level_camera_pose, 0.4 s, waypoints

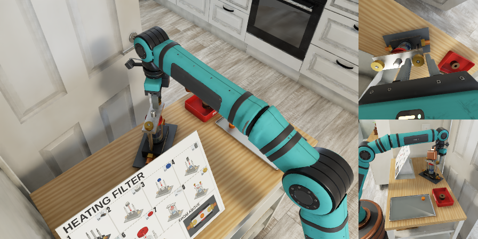R -77 705 707, 0 100 -1, 13 1 99, 38. Camera 893, 0 75 66, 100 0 0
R481676427500600499513501599038

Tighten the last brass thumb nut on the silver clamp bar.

R481676427500600499421501562038
